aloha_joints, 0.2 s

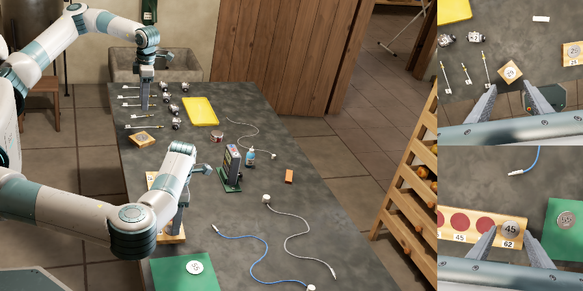R joints 96 35 -95 105 -86 87 -112, 590 -154 50, 0 0 -100, 3 -100 0, 64. L joints 120 60 -105 111 -73 95 -128, 527 360 181, 0 0 -100, 3 -100 0, 64. Torso joints 616. Camera 382 -1207 1072, 24 80 -56, 97 -19 13
[2.091, 1.048, -1.835, 1.943, -1.270, 1.658, -2.242, 0.50, 1.668, 0.611, -1.655, 1.828, -1.502, 1.523, -1.962, 0.50, 0.616]

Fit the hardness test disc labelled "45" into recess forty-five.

[2.091, 1.048, -1.835, 1.943, -1.271, 1.658, -2.242, 0.50, 1.664, 0.611, -1.656, 1.829, -1.505, 1.520, -1.962, 0.50, 0.616]
